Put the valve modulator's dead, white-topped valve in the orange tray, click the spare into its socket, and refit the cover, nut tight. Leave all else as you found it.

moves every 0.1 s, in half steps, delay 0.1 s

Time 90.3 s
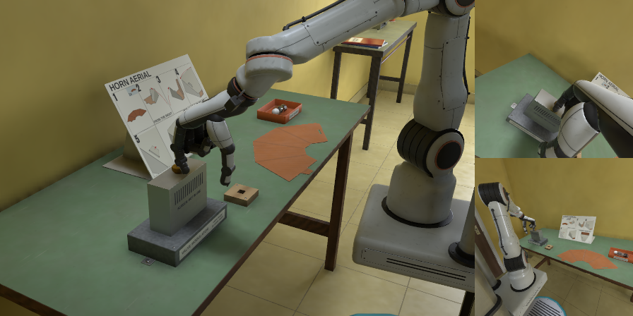C525 R481619485500600500412500547054t521511677i522610678m509562605r486557594l469556585e607525512

R472500512i499516500
R498498528
R525496535i500499500
R543498536i500496500
R554500530i498490501
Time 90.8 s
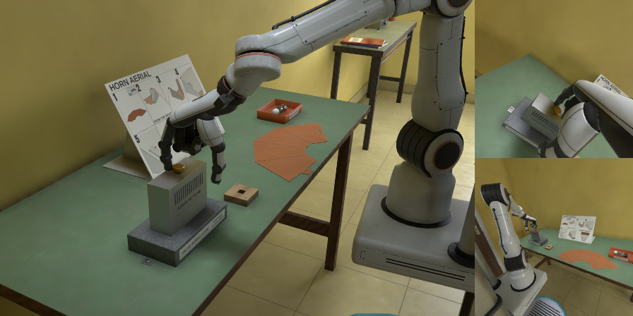C525 R478619489500600500411500546066t521511677i523634677m509562605r486557594l469556585e604525511

R553500520i497482501
R529500514i500478502
R500498514i501489500
R492500514i500501500
Ri500505500
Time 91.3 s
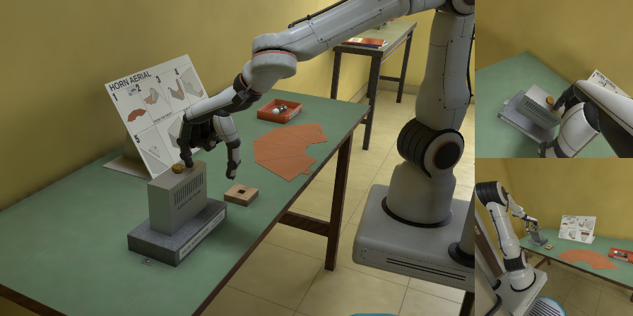C525 R485619495500600500412500547057t521511677i521616678m509562605r486557594l469556585e612524514

Ri500506500
hold
R500498503500498500500t500503500i500497500
R480496512500492500500t500509500i500490500
R461494521500484500500t500512500i500488500
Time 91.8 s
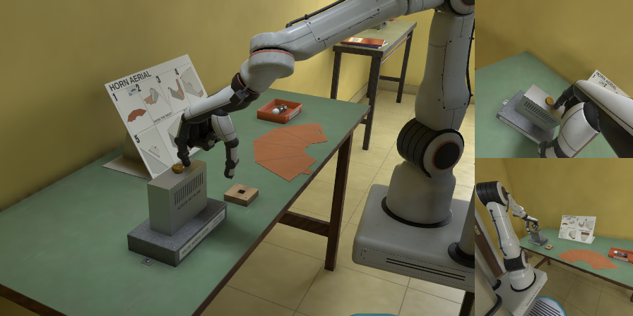C525 R484619495500600500411500546057t521512677i521619678m509562605r486557594l469556585e611524514

R452496521500476500500t500511500i500488500
R454498511500472500500t500510500i500488500
R458500501499470501500t500509500i500488500
R464500494499470501500t500509500i500488500
R477498492500476503500t500510500i500488500
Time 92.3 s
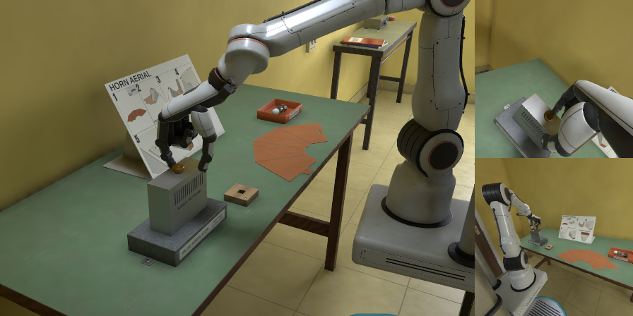C525 R472619497501600500403501523030t521529677i521600678m509562605r486557594l469556585e604525513

R486498492500482503500t500511500i501487500
R494498494499490501500t500511500i501487500
R500498497499494501500t500511500i500500499
Rt500511500i500503499
Rt500507497i502486496r500500499l501500499
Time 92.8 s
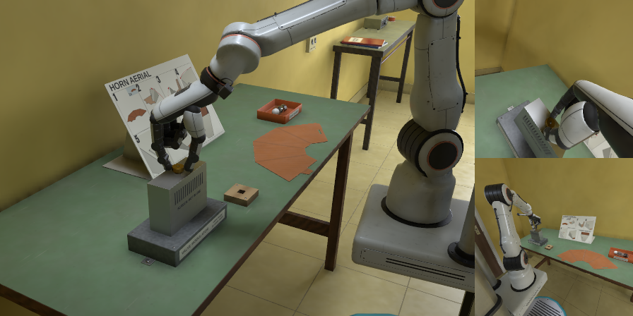C525 R468619496501600501401500510011t521544677i521590679m509562605r486557594l469556585e600526513

R500498500499500501500t503523491i506465489m500500496r500500496l501500497
Rt505539482i509450478m500499495l501500496
Rt506546479i510448474m500500495r500500496l501501496
R506500500500510500500t507548478i509450474m500500495r500500496l501501496
R506500500500520500500m500500496r500500496
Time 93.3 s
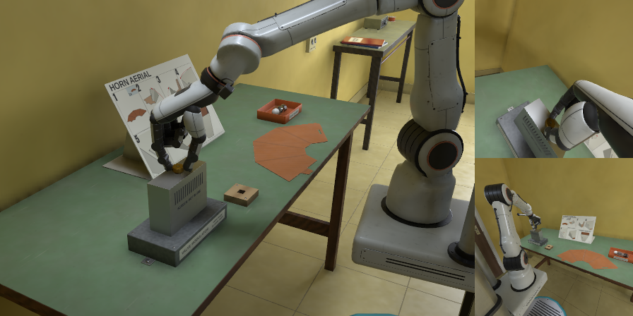C525 R468619496500600500401500511008t521544676i522586678m509562600r486557589l470556580e601526513

R504500498500522500500t507546479m500500496r500501496l500501497
R503500500500522500500m500500496r500501496l500501497
R503500500499524499500
R503500500499524499500t509546479m500500496r499501496l500501497
R503500500501522499500
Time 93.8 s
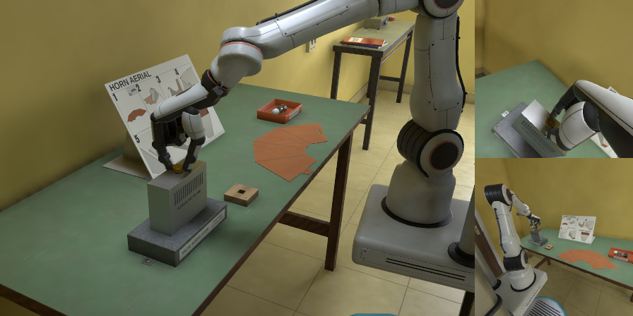C525 R468619495499600499405500532008t518545676i523586679m510562593r487558583l470558576e600526512

R504500501501524499500m500501497r499501497l500501497
R504500501501524499500t513545479m500501497r500502498l500501498
R504500501501522499500
R503500503500522500500
R504500501499524499500t516545479r499502500
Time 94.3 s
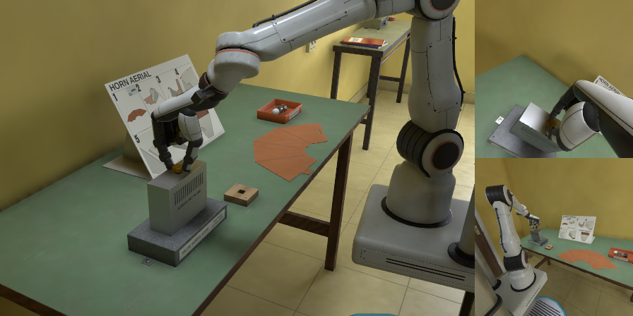C525 R468619495499600500415499553008t515546675i523586678m510564589r486560579l469559572e596527509

R504500501500524497500
R504500501501522499500
R504500501501518499500
R504500501499512499500t517545480i509451475
R501498501500498500500
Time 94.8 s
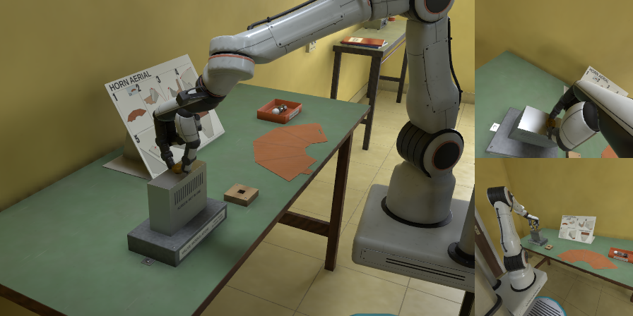C525 R468619495499600500425499566007t515546675i523586679m510563589r485561580l469560572e593528508

hold
Rt518546479
hold
hold
R503496500t512533488i506464485
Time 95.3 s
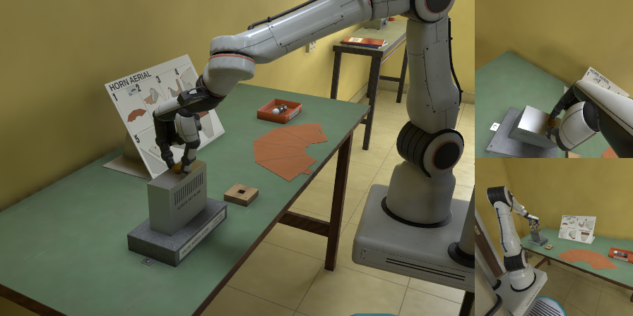C525 R468619495499600500424499565008t518545676i522586678m510563589r485561580l469560572e593527508

Rt502510497i501489497
R503496500t499500500i500501500
R504494501t499499500
R503494503t500499500i500501500
R503494503t500498499i500501499
Rt501494500i499505499m500500503r500499502l500499502
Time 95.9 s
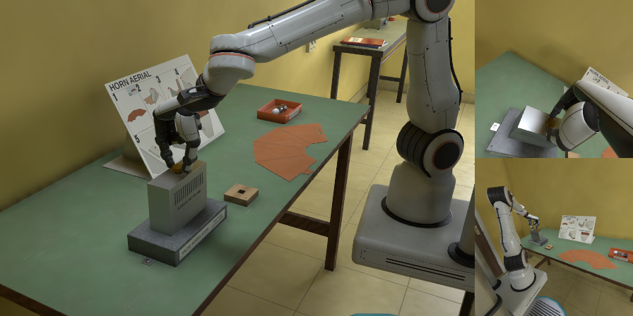C525 R468618495499600500424499565012t517543676i522589679m510563589r485561580l469560572e593527508

R501492501t502490501i499512499m500499507r500497505l501498505
R501484501t503487501i499515499m499499511r501495506l502496506
R503474500t503485501i500515500m499500507r500498508l501498507
R507458498500498500500t502484500i500515500m499500508
R515444495500496500500t501483500i500516500m500499506r500501505l500500505
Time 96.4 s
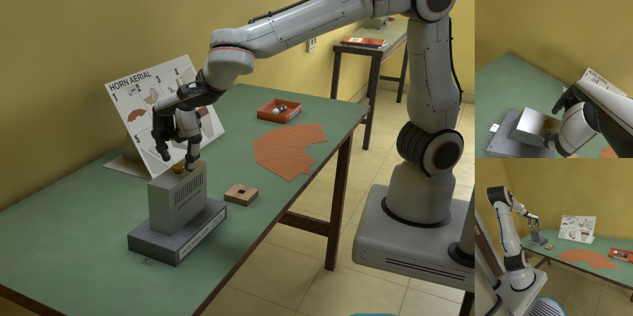C525 R468615495499600500424499565034t520528677i521605678m509562599r486557587l470556579e594527508

R532436487500490500500t500488500i500512500r500500503
R549434478500486500500t500493500m500500502r500500503
R560434472499484499500l501500501
R562434470499482499500
R559438470500482497500
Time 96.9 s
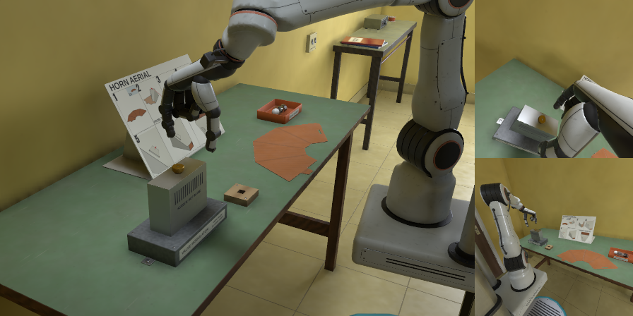C525 R478599490499600500418499557059t521511677i522622678m509562605r486557593l470556584e606525511

R552446475500484497500
R538460484500490497500
R525474491500494497500
R510488496
R503496500
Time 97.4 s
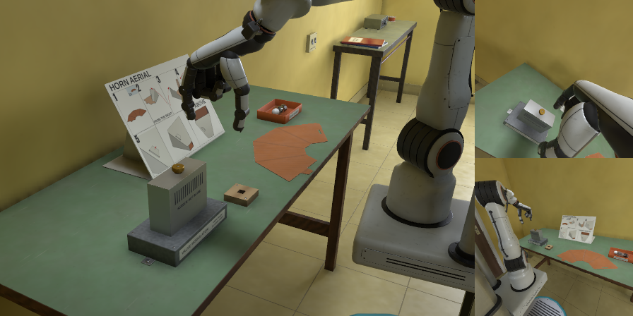C525 R489587485499600501412499547060t521511677i522622678m509562605r486557593l470556584e617524516

R501500501499500499500
hold
hold
hold
hold
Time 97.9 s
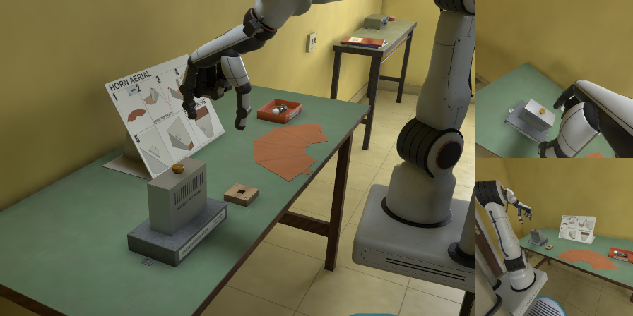C525 R490586484500600500412500547060t521511677i522622678m509562605r486557593l470556584e617524516

hold
hold
hold
hold
hold
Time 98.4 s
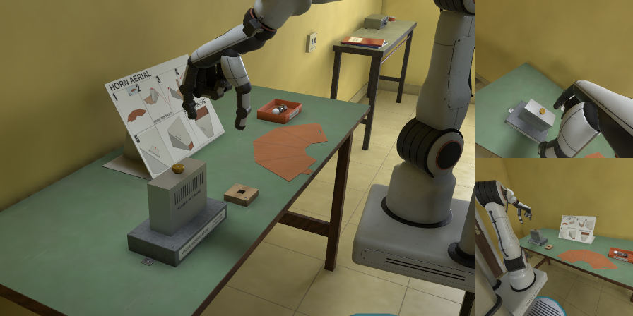C525 R490586484500600500412500547060t521511677i522622678m509562605r486557593l470556584e617524515

done
